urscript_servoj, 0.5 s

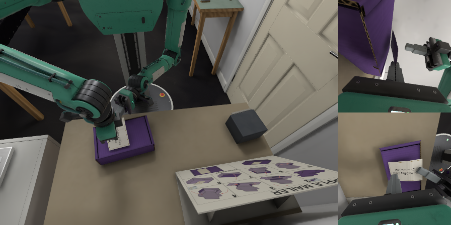R joints 99 27 -112 94 97 -71 -31, 605 -105 139, -1 1 -100, -100 -9 1, 0. L joints -3 -1 -39 110 -16 -22 -75, 520 -107 102, 83 -55 -5, 7 1 100, 0. Torso joints 656. Base. Camera 887 5 670, -53 16 -83, 22 98 4
servoj([1.7255, 0.4661, -1.9594, 1.6352, 1.6998, -1.2438, -0.5366]) # right
rq_move(255) # right
servoj([-0.0525, -0.0146, -0.6869, 1.9236, -0.2775, -0.3767, -1.3079]) # left
rq_move(254) # left
set_torso([0.656])
set_base([0.000, 0.000, 0.0000])

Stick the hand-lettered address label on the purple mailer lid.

servoj([1.7251, 0.4645, -1.9589, 1.6344, 1.6998, -1.2440, -0.5357]) # right
servoj([-0.0510, -0.0098, -0.6856, 1.9233, -0.2739, -0.3746, -1.3061]) # left
rq_move(255) # left
